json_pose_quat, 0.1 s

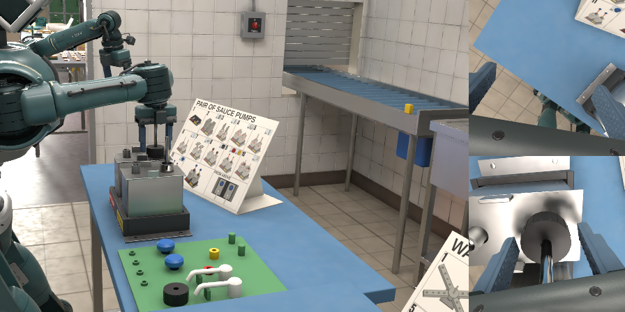R 425 124 186, 0 0 -100, 99 16 0, 66. L 367 413 317, 15 6 -99, 43 -90 1, 107. Base. Camera 97 -1418 623, 33 90 -28, 94 -34 4
{"right": {"position": [0.425, 0.124, 0.186], "rotation": [0.002, -0.650, -0.760, 0.000], "gripper": 0.066}, "left": {"position": [0.367, 0.413, 0.317], "rotation": [0.014, -0.972, -0.219, -0.083], "gripper": 0.107}, "base": [0.000, 0.000, 0.000]}

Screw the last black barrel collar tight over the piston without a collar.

{"right": {"position": [0.425, 0.124, 0.193], "rotation": [0.002, -0.653, -0.757, 0.000]}}
